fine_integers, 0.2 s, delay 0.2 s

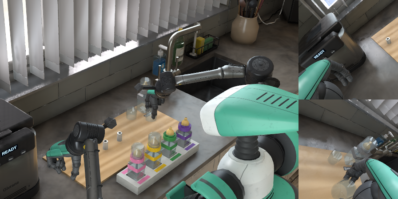R 579 -236 104, 2 0 -100, 81 -58 1, 36, tips 15 21 124, 24 72 125, 6 72 124, -10 40 59, -21 40 54. L 427 336 223, -1 0 -100, -100 -1 1, 34, tips 15 -22 124, 23 -71 125, 6 -71 125, -10 -40 66, -22 -39 59. Base. Camera -411 1057 1131, 53 -68 -51, -76 -64 7
57864,-23640,10401,27828,14358,195,3591,1538,2126,12387,2393,7237,12502,557,7198,12444,-961,3997,5938,-2117,3993,5365,42742,33587,22303,22310,-22023,-68,3392,1452,-2212,12433,2330,-7131,12528,607,-7076,12520,-985,-4032,6599,-2152,-3946,5916,0,0,0

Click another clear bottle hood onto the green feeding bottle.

50086,-19327,15943,25362,18403,71,2101,1837,5426,11250,2188,5362,12011,528,5552,11877,-1010,4134,5670,-2123,4125,5165,42755,33583,22295,22316,-22026,-73,3390,1467,-2154,12436,2326,-7124,12529,603,-7120,12519,-987,-4036,6613,-2134,-3947,5919,1,8,2
